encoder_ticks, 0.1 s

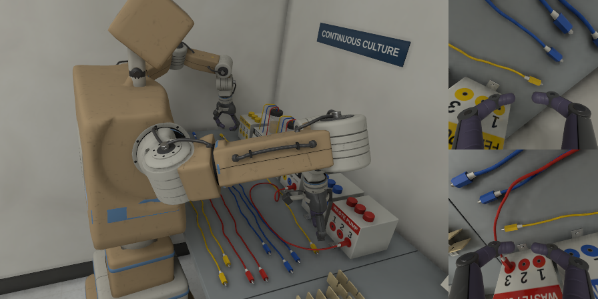R joints 111 27 -116 103 -72 -1 101, 449 -256 47, 21 -10 -97, 45 89 0, 24, tips 0 -21 130, 0 20 130. L joints 109 44 -120 73 -70 5 63, 504 449 46, 18 12 -98, -55 83 0, 24, tips 0 21 130, 0 -20 131. Torso joints 421. Base. Camera -112 -755 635, 40 79 -46, 91 -42 7
3313,2360,728,3220,1229,2033,3192,24,0,-21,130,0,20,130,3288,2543,688,2880,1253,2109,2767,24,0,21,130,0,-20,131,421,0,0,2048

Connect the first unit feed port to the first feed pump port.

3316,2347,713,3185,1229,2076,3259,25,0,-21,130,0,20,130,3270,2512,696,2814,1220,2137,2846,24,0,21,130,0,-20,130,422,0,0,2048
